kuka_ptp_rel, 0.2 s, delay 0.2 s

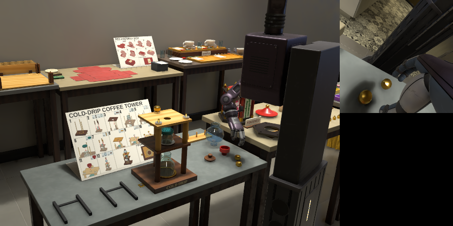R joints 64 56 -118 86 113 -62 -135, 289 -276 103, 0 0 -100, -88 48 0, 53, tips 12 7 104, 20 72 105, 5 72 105, -8 34 55, -18 33 50. Torso joints 792. Base. Camera -463 1128 777, 61 -72 -33, -76 -65 3

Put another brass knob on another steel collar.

PTP_REL {A1 -1.68, A2 -1.20, A3 0.51, A4 -2.46, A5 0.34, A6 0.38, A7 -1.50}
GRIP(53.1)
